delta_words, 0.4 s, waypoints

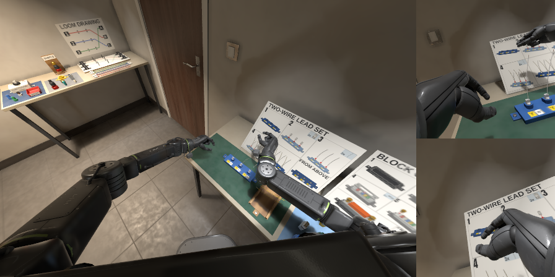R 256 498 430, -24 27 93, 87 -36 33, 6, tips 12 26 105, 13 52 106, 6 37 62, -8 34 55, -18 33 50. L 19 602 436, 69 73 0, -51 48 -71, 8, tips 13 -24 105, 13 -54 105, 5 -37 62, -8 -34 55, -18 -33 50. Base. Camera 696, 0 77 63, 100 0 0

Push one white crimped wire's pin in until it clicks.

R right 1 down 8 cw 1 close 1t500500500i500500500m500500500r500500499l500500500 L right 0 open 1t501500500i500500500m500500499r500500500l500500500 B500500500
